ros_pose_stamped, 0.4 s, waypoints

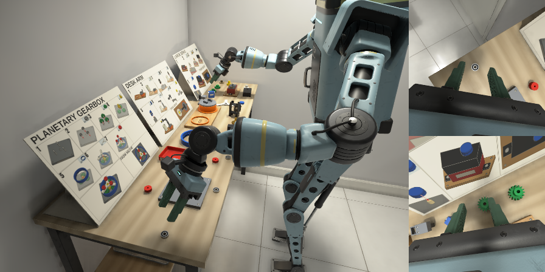R 599 -471 86, 53 -13 -84, -25 -97 0, 45. L 447 652 92, 37 38 -84, 72 -70 0, 46. Base. Camera 234 1082 576, 23 -84 -49, -96 -27 0
right_pose: {position: {x: 0.5993, y: -0.4715, z: 0.0862}, orientation: {x: 0.951, y: -0.119, z: 0.283, w: 0.035}}
right_gripper: {position: 0.0445}
left_pose: {position: {x: 0.4474, y: 0.6517, z: 0.0920}, orientation: {x: -0.885, y: -0.374, z: -0.257, w: 0.108}}
left_gripper: {position: 0.0465}
base: {forward: 0.0000, left: 0.0000, turn_left: 0.000}

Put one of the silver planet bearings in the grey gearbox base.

right_pose: {position: {x: 0.5992, y: -0.4714, z: 0.0863}, orientation: {x: 0.951, y: -0.119, z: 0.283, w: 0.035}}
left_pose: {position: {x: 0.4467, y: 0.6553, z: 0.0555}, orientation: {x: -0.885, y: -0.372, z: -0.259, w: 0.108}}
base: {forward: 0.0000, left: 0.0002, turn_left: 0.000}
